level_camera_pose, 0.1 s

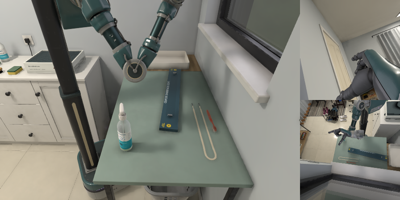R 172 24 623, 67 7 -74, -53 -65 -54, 72, tips 15 -12 123, 15 105 124, 6 43 75, -10 40 66, -21 39 60. Base. Camera 638, 0 58 81, 100 1 0
R543506406567507426447435446072t500500500i500500500m500500500r500500500l500500500 B500500500

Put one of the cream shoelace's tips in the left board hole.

R546502414565483426447420472072i500500501l501500501
